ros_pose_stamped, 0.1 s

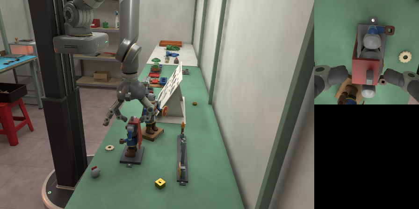R 437 -375 980, 6 -1 -100, -100 -7 -6, 51, tips 0 -39 161, 30 108 170, 0 35 163, -30 112 167. Camera 639 -1185 1425, -12 91 -41, 99 14 3
pose: {position: {x: 0.4372, y: -0.3746, z: 0.9797}, orientation: {x: -0.729, y: 0.684, z: -0.022, w: 0.017}}
gripper: {position: 0.0511}
thumb: {thumb_x: 0.0000, thumb_y: -0.0392, thumb_z: 0.1614}
index: {index_x: 0.0303, index_y: 0.1077, index_z: 0.1695}
middle: {middle_x: 0.0000, middle_y: 0.0352, middle_z: 0.1631}
ring: {ring_x: -0.0303, ring_y: 0.1125, ring_z: 0.1672}

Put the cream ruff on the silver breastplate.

pose: {position: {x: 0.4372, y: -0.3747, z: 0.9801}, orientation: {x: -0.729, y: 0.684, z: -0.022, w: 0.017}}
gripper: {position: 0.0525}
thumb: {thumb_x: 0.0000, thumb_y: -0.0394, thumb_z: 0.1618}
index: {index_x: 0.0303, index_y: 0.1228, index_z: 0.1585}
middle: {middle_x: 0.0000, middle_y: 0.0368, middle_z: 0.1637}
ring: {ring_x: -0.0303, ring_y: 0.1220, ring_z: 0.1597}
